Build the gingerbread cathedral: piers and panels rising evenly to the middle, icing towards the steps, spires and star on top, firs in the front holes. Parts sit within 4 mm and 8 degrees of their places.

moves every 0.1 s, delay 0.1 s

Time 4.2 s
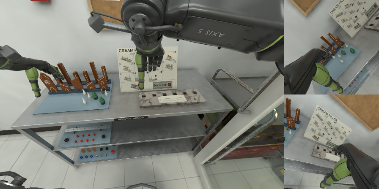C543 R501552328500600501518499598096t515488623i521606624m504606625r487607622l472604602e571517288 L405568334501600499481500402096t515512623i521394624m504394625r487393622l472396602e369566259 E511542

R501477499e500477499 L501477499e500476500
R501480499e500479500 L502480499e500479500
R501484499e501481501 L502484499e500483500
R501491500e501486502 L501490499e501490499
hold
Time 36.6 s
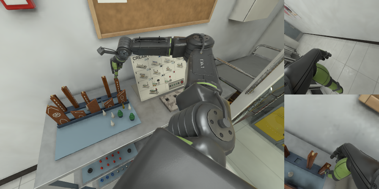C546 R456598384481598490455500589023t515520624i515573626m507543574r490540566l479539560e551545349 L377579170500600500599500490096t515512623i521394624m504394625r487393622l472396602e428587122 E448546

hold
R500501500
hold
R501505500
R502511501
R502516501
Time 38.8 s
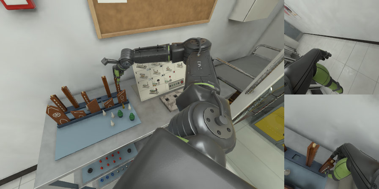C546 R457608384481598491455500589023t515521624i515573626m507543574r490540566l479539560e551548350 L377579170500600500599500490096t515512623i521394624m504394625r487393622l472396602e428587122 E448546

Rt500505500i500494500
Rt500504500i500494500
Rt500504500i500494500
Rt500504500i500493500
Rt500501500i500497499
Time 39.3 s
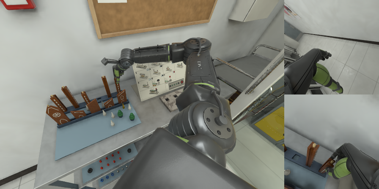C546 R457608384481598491455500589011t515527624i515564626m507543574r490540566l479539560e551548350 L377579170500600500599500490096t515512623i521394624m504394625r487393622l472396602e428587122 E448546

Rt500505499i501493498m500500499r500500499l500500499
Rt501511497i502489496m500500497r500500497l500500497
Rt501514496i502487496l501500497
Rm500500497r500500497
Rt501514496i502487496m500500497r500500497l501501498
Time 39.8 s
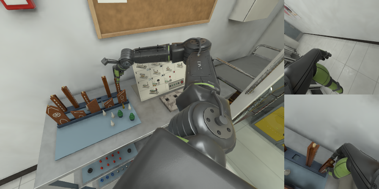C546 R457608384481598491455500589010t515528624i515562625m507543571r490540563l479539557e551548350 L377579170500600500599500490096t515512623i521394624m504394625r487393622l472396602e428587122 E448546

Rm500500497l501501498
Rm500500497r500500497l500500498
Rt501513497i502486496m500500497r500500497l500500498
R500495500
R500487500m500500497r500501498l500501498
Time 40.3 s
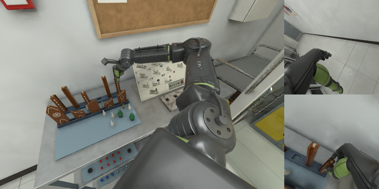C546 R457608384482598491455500589010t515528624i515562626m507544567r490540559l479540554e551548350 L377579170500600500599500490096t515512623i521394624m504394625r487393622l472396602e428587122 E448546

R501477499e504492498
R501469499e503490498
R503461498t501514496i502487496m500501498r499501499l500501499e506491497
R507454496e508491496
R513454492
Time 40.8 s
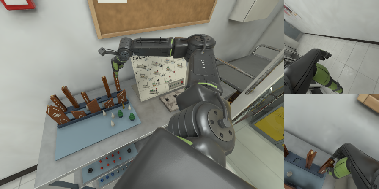C546 R457591383481598491455499589010t515528624i515562626m507544563r490541557l478541552e553544348 L377580170500600500599500490096t515512623i521394624m504394625r487393622l472396602e428587122 E448546

R519459488r500501499
R526469483
R533481478
R540492475
R545500473
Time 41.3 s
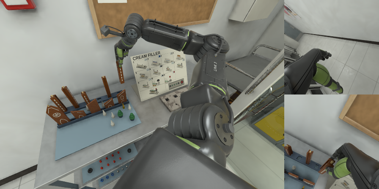C546 R471574375481598492455499589010t515528624i515562626m507545563r490542556l478542551e567548343 L377580170500600500599500490096t515512623i521394624m504394625r487393622l472396602e428587122 E448546

R547507476
R550510481499499500500
R552511487e530542470
R553511493e525543468
R552511500e520539468
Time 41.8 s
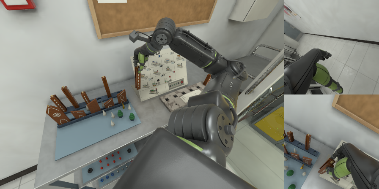C546 R498577365480598491455499589010t515528624i515562626m507545563r490542556l478542551e584570328 L377580170500600500599500490096t515512623i521394624m504394625r487393622l472396602e427587122 E448546

R553512506e516534468
R552511512
R550510515
R550511518e507516479
R550511519e504513484
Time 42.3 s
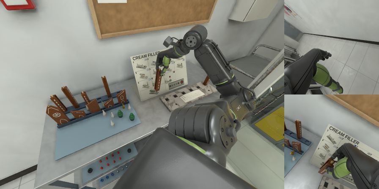C546 R526582370481598491455500589010t515528624i515562626m507545563r490542556l478542551e591584313 L377579170500600500599500490096t515512623i521394624m504394625r487393622l472396602e427587122 E448546

R550510520e504508487
R549510520e503505490
R549510519e502503493
R549510519e502500496
R550510520501501499500e502497499
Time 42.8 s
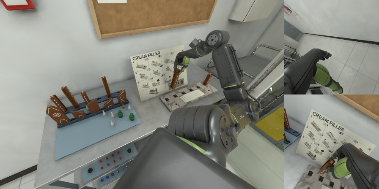C546 R554587380481598490455500589010t515528624i515562626m507545563r490542556l478542551e593586308 L377580170500600500599500490096t515512623i521394624m504394625r487393622l472396602e427587122 E448546

R549510520e501495503
R549510519e501492506
R549510519e500488510
R548510520
R548509520
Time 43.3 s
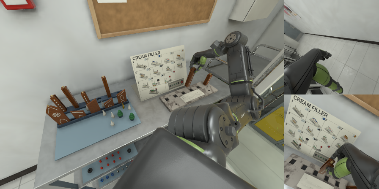C546 R582593391481598490455500589010t515528624i515562626m507545563r490542556l478542551e593581312 L377579170500600500599500490096t515512623i521394624m504394625r487393622l472396602e427587122 E448546

R547511519
R543513518
R532515514
R518516508
R508513504
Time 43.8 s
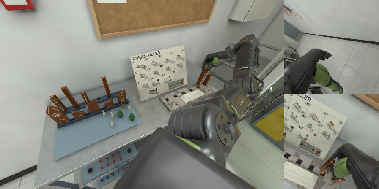C546 R603600399480598490455500589010t515528624i515562626m507545563r490542556l478542551e589569322 L377579170500600500599500490096t515512623i521394624m504394625r487393622l472396602e427587122 E448546

R502506502500501499500
hold
R499500500
hold
R499502500
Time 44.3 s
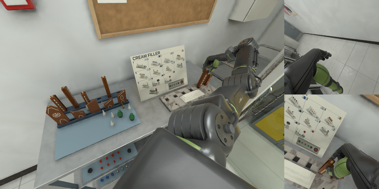C546 R605602400481598490456500590010t515528624i515562626m507545563r490542556l478542551e589569323 L377579170500600500599500490096t515512623i521394624m504394625r487393622l472396602e427587122 E448546

R500505501501501500500
R500506501
R500504500500501500500
hold
hold
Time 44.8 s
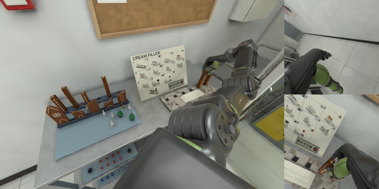C546 R605604400481598491457500590010t515528624i515562626m507545563r490542556l478542551e589570322 L377579170500600500599500490096t515512623i521394624m504394625r487393622l472396602e427587122 E448546

R499503501
R499506502
R499507501
R499507500
R499507499
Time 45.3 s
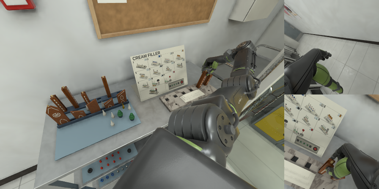C546 R605606401481598491457500590010t515528624i515562626m507545563r490542556l478542551e589571322 L377579170500600500599500490096t515512623i521394624m504394625r487393622l472396602e427587122 E448546

R499506500
hold
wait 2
Rt501507498i501493498
R500501500t500499500i500499500
Rt500498500i500502500
